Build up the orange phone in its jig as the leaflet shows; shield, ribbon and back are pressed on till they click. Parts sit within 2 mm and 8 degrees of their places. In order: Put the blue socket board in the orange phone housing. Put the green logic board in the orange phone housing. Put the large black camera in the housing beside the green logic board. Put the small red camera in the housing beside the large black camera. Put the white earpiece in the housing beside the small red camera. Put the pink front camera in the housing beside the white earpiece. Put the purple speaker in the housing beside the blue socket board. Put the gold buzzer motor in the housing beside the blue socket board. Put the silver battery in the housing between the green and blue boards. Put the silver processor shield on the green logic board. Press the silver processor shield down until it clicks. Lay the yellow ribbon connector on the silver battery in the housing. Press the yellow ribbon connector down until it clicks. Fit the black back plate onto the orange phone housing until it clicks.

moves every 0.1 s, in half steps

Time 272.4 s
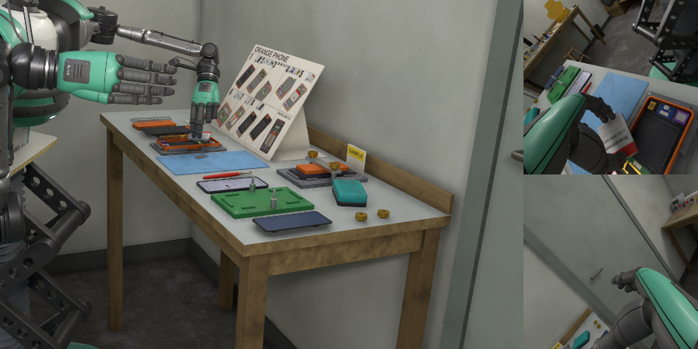C518 R455551519559519578581490442096t515488623i521606624m504606625r487607622l472604602e389623526 L462622706501600499503501600052t514484624i523418626m507416626r490458556l478458551e385559738

L483500507500542500500
L486500508502540499500
L486502508502540499500
L484502509501540502500
L484502509501542502500
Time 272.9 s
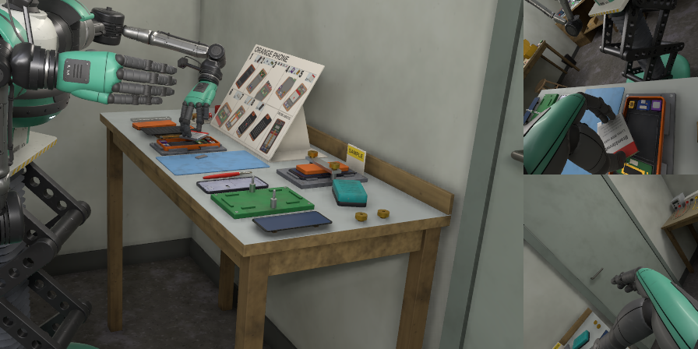C518 R455551519559519578581490442096t515488623i521606624m504606625r487607622l472604602e389623526 L458622708502600499537500593052t514484624i523418626m507416626r490458556l478458551e390559738

L486502508500542500500
L485502506500540500500
L483502507500540500500
L484504509500540500500
L486504508500542500500e516496498
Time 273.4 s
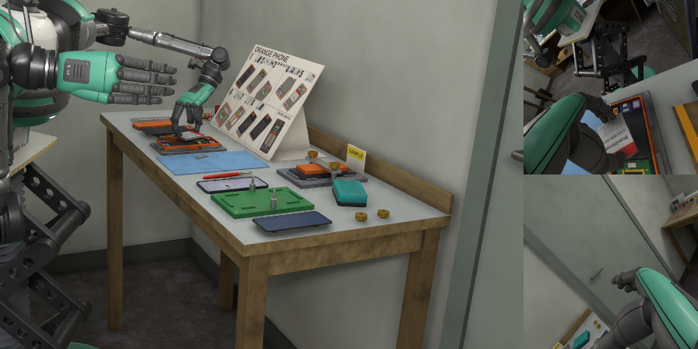C518 R455551519559519578581490442096t515488623i521606624m504606625r487607622l472604602e389623526 L454623710502600499568500574052t514484624i523418626m507416626r490458556l478458551e393560737

L488506507501542502500e516494498
L487506505503540501500e514494497
L487510505502534499500
L489510505500530500500
hold
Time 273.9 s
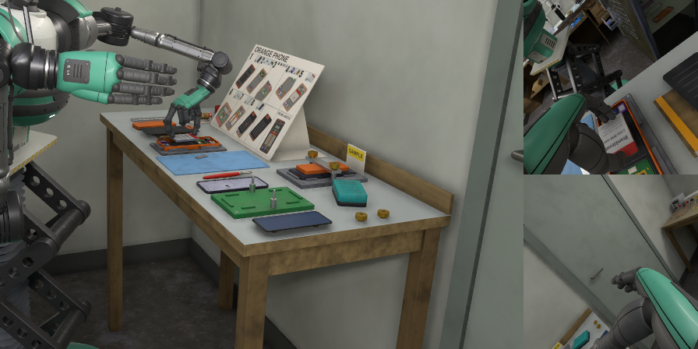C518 R455551519559519578581490442096t515488623i521606624m504606625r487607622l472604602e388623526 L451626712501600499589499547052t514484624i523418626m507416626r490458556l478458551e396559736

hold
L500500500500500500500
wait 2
L501512502503500507500
L502522504505502513500
L501522502505502511500
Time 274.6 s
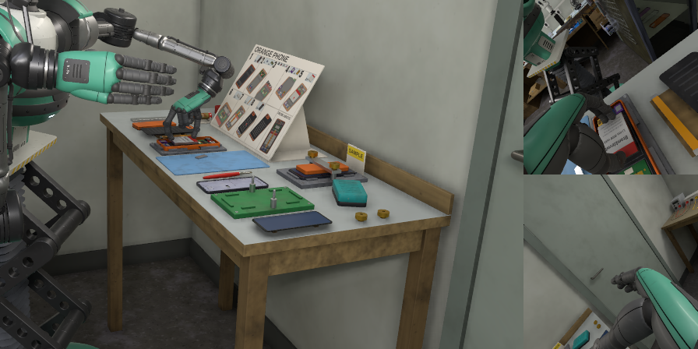C518 R455551519559519578581490442096t515488623i521606624m504606625r487607622l472604602e388623526 L451628712497600501589502545052t514484624i523418626m507416626r490458556l478458551e399560735

L502510499
L506502498
L507502497
L504502498500500494500
L500504500497500488500m499510498r499499500
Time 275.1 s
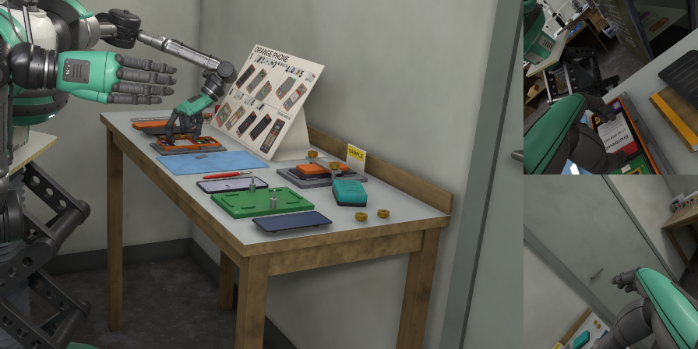C518 R455551520559519578581490442096t515488623i521606624m504606625r487607622l472604602e388623526 L452630712496600502589503545050t515483624i523422625m507415626r490458556l478458551e401560735

Lt500490499i500501500m499509498r500500501l500501501
L498500501498500494500t500499500i501497500m500505499r500501506l501503503
L500502500t500506500i501495500m500503499l501503508
Lt500507500i501494500m500502499r500501508
Li501494500r500501505l500500505
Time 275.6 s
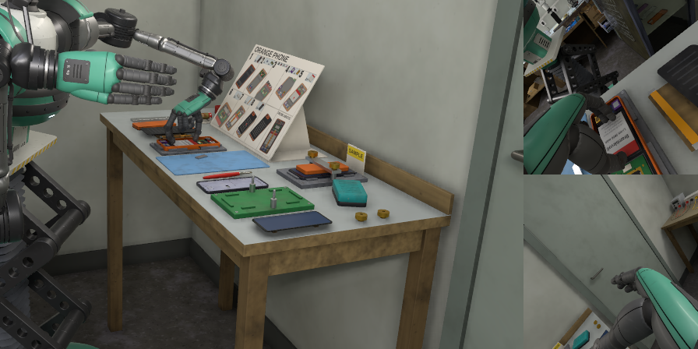C518 R455551519559519578581490442096t515488623i521606624m504606625r487607622l472604602e388623526 L452630712500600500589500545054t515487624i523420625m507415625r490459563l479461558e399560736

Lt500503500i501494500m500503499
hold
L500500500i500496500m499503500
L500492500i500499500m499503500
L501478502i499502500
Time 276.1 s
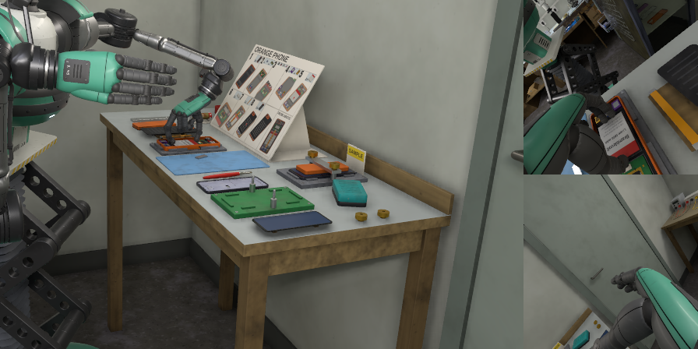C518 R455551519559519578581490442096t515488623i521606624m504606625r487607622l472604602e388623526 L452630712500600500589500545060t515490624i524415625m506416625r490460566l478461559e399560736

L500458500t500499500
L500448500500502500500m500499500
L499462498
L500484500500502500500
hold
